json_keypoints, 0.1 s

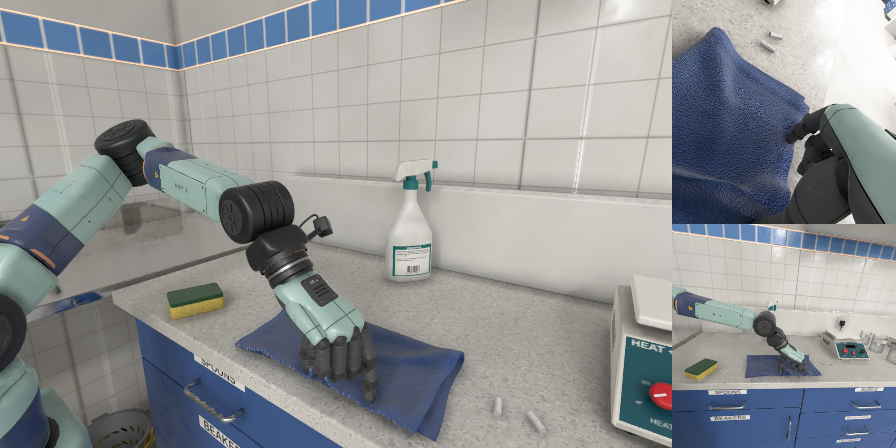R 396 296 909, 1 0 -100, 100 0 1, 57, tips 15 -2 124, 15 95 125, 6 44 74, -10 40 66, -22 39 59. Camera 634 -13 1202, -59 77 -23, 80 61 -1
{"arm": {"points": [394.6, 295.6, 1029.0, 357.3, 296.1, 908.7, 434.0, 296.2, 909.3], "thumb": [15.2, -2.2, 124.4], "index": [15.2, 95.3, 125.3], "middle": [6.4, 43.7, 74.3], "ring": [-9.6, 40.3, 66.1], "little": [-21.6, 39.2, 59.2]}}

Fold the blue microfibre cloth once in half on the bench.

{"arm": {"points": [395.6, 296.1, 1026.7, 354.2, 296.4, 906.3, 439.3, 296.5, 907.1], "thumb": [16.1, -11.2, 123.3], "index": [15.2, 105.3, 123.3], "middle": [6.4, 43.7, 74.4], "ring": [-9.6, 40.4, 66.3], "little": [-20.9, 39.1, 59.0]}}
